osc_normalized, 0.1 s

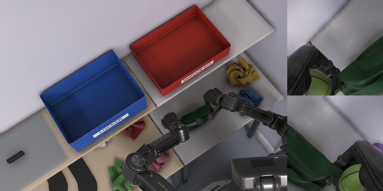R 486 -178 59, 0 -1 -100, 99 13 0, 0, tips 16 34 123, 22 49 125, 3 45 124, -12 47 121, -28 49 109. L 501 23 60, 0 0 -100, -99 15 0, 0, tips 16 -33 123, 21 -48 125, 3 -45 125, -13 -47 122, -28 -49 109. Base. Camera -11 321 1932, 36 -13 -92, -55 -83 -10

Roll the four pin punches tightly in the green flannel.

[0.002, -0.004, 0.016, 0.000, 0.000, 0.000, 1.00, 0.000, 0.000, 0.000, 0.000, 0.000, 0.000, 0.000, 0.000, 0.000, 0.000, 0.000, 0.000, 0.000, 0.000, 0.000, -0.002, 0.000, 0.019, 0.000, 0.000, 0.000, 1.00, 0.000, 0.000, 0.000, 0.000, 0.000, 0.000, 0.000, 0.000, 0.000, 0.000, 0.000, 0.000, 0.000, 0.000, 0.000, 0.000, 0.000, 0.000]
